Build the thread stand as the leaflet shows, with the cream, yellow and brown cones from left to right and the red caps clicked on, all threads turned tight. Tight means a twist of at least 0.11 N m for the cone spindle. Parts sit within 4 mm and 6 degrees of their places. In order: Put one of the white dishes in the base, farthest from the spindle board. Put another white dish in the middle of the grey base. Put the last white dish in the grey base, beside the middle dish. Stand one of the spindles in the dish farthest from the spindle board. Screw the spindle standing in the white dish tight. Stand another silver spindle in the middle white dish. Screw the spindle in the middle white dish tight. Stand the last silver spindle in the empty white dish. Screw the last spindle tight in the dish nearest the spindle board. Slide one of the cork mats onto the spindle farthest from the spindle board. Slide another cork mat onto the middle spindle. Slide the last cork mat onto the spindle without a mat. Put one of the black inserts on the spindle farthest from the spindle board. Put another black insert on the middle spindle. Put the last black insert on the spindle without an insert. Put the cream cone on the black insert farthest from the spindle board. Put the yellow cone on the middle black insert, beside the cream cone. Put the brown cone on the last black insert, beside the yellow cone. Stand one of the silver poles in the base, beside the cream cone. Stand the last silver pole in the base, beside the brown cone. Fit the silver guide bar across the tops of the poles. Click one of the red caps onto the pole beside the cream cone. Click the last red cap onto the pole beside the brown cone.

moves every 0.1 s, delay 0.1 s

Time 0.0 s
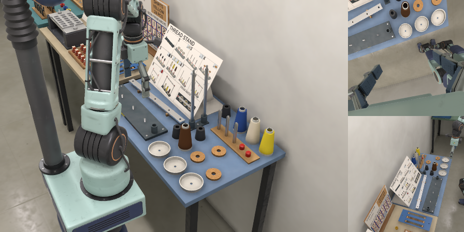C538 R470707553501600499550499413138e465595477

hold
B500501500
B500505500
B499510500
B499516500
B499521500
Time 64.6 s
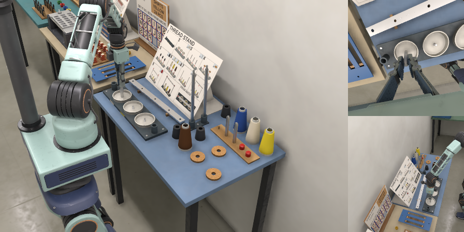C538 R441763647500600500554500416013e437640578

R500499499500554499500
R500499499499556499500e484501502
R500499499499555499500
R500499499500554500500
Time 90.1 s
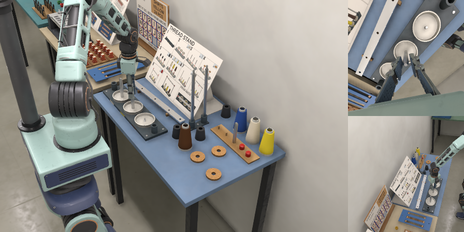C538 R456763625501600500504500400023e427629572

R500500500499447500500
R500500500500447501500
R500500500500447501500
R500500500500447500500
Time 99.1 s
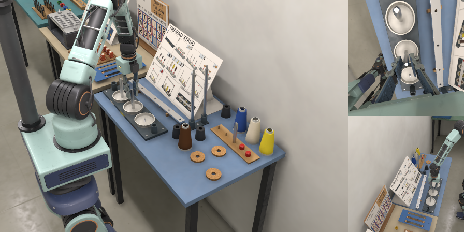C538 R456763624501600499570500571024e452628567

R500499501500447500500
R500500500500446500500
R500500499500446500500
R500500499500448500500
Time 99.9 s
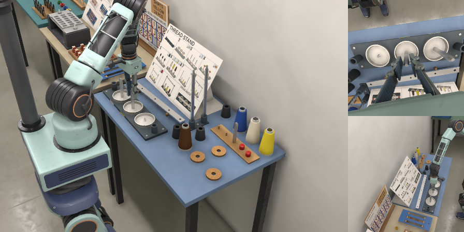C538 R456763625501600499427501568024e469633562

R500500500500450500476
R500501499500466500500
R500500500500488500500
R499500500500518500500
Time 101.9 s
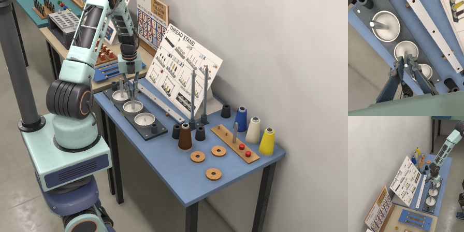C538 R456763625500600500599500511013e446627568

R500499498499554500500
R500499498499554500500e476501506
R499499498499555500500
R499499498499555499500
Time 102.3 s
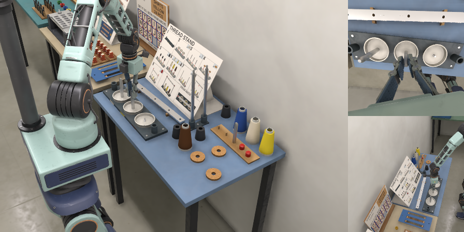C538 R456763625500600500582500442013e437627570

R499499498499555499500
R499499499500555500500
R499499499500555500500
R499499499499555500500
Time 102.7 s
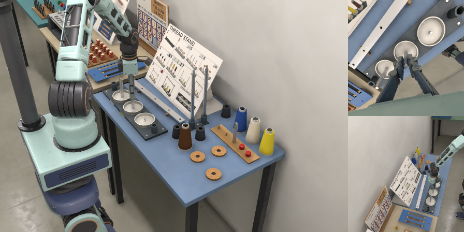C538 R456763625500600500502500400013e429629572

R499499499499555500500
R499499500499555499500
R499499500500555499500
R499499500500554500500
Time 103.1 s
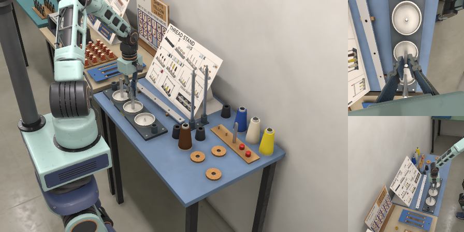C538 R456763624500600499428499431013e420632574

R499499500500552500500
R499499500500543499500
R499499501500531499500e486508502
R500499500500520500500
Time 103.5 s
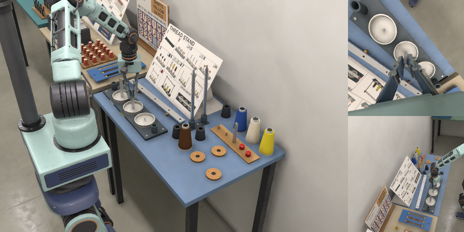C538 R456763624500600499400500498014e413635575

R500499500500514500500
R500499499500508500500
hold
hold
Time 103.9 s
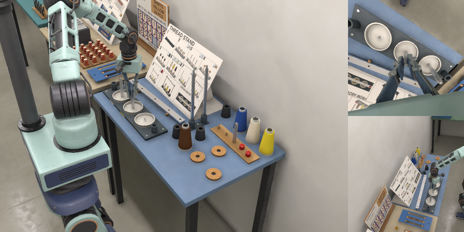C538 R456763625500600499402501520013e410637575

R500499499500500500516
hold
R500499500
hold
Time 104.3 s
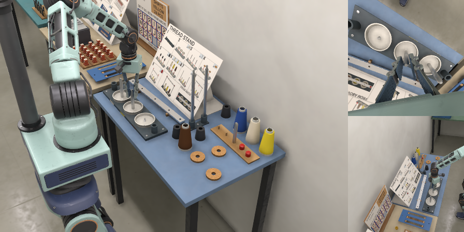C538 R456763624500600499402500521020e410637575

R500497500
R500492499
R499489493500498500500
R498489481500494500500
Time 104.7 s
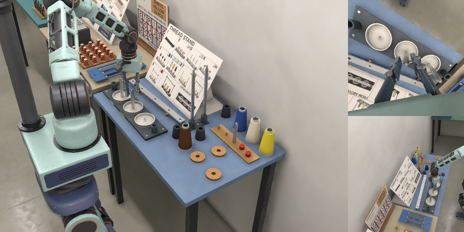C538 R456761624500600499402500521030e410636575

R498491468500489500503
R499492457500485500500
R502494450500481500500
R507495448500478500500
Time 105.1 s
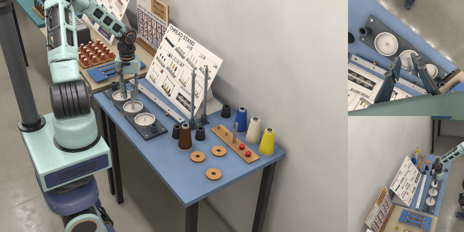C538 R455758614500600500400500509031e411625568

R513496449499476500500
R519495452499474500500
R528495458499472500500
R537495466499471500500
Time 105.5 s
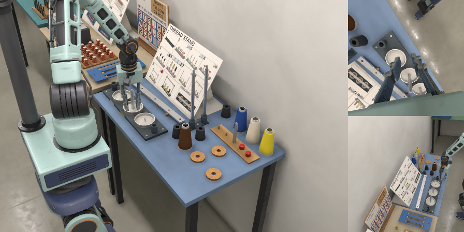C538 R461755590500600501405500470033e421613558

R544495474499470500500
R548494483499469500500
R551494489499468500500
R551495494500468500500e532505498
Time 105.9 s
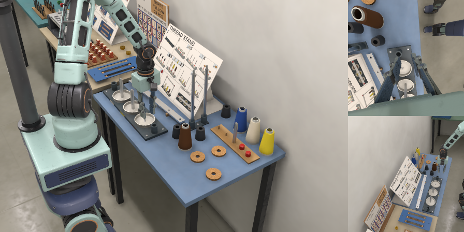C538 R479753578500600500427500431033e438610552

R553496497500467499500e532508498
R552496499500468499500
R552496500500468500500
R551497500500469500500
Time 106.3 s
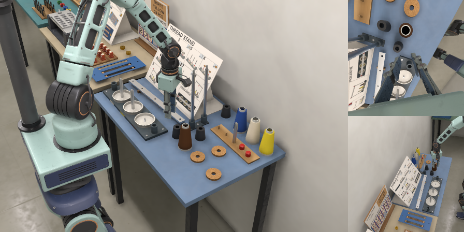C538 R501751577500600500468500405033e453613551

R553497500500469499500
R552498500500470499500
R552499499500471499500
R552500497500473500500
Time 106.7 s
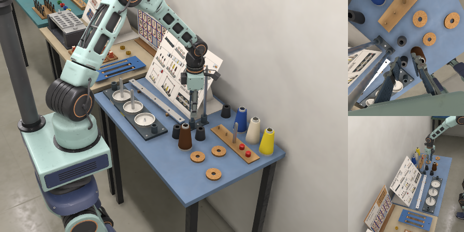C538 R524750577499600499515499401033e468619549

R552500495501475500500
R552502493501477499500
R549503491501480499500
R546503490500482499500
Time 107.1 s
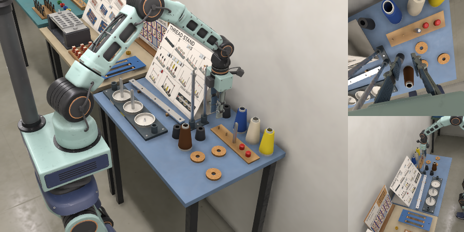C538 R544750576499600499547500412033e483629546

R538503490500487499500
R527502491500492499500
R514501495501496499500
R505500498
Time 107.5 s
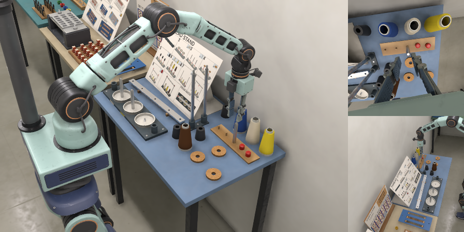C538 R562751572499600498566499425033e493639542

hold
hold
R500506500
R500513500
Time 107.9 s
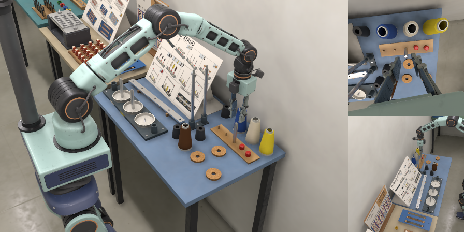C538 R565751571500600499568500427033e494639541

R500520500
R500524500
R500523500
R500519500
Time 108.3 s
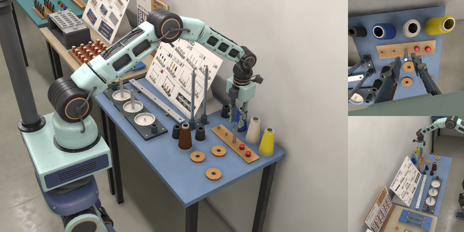C538 R565759571500600499568500427033e496643542

R500513500
R500508500
hold
hold
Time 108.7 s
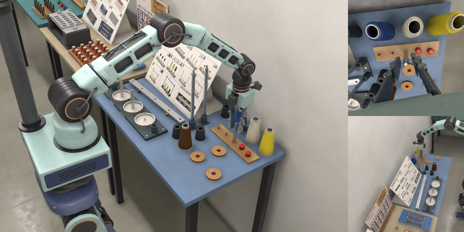C538 R565765571500600499568500427033e497647543

R500500500500500500467
hold
hold
hold
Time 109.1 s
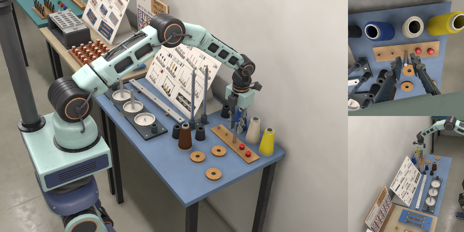C538 R565765571500600499568500427022e498647543

hold
hold
hold
hold
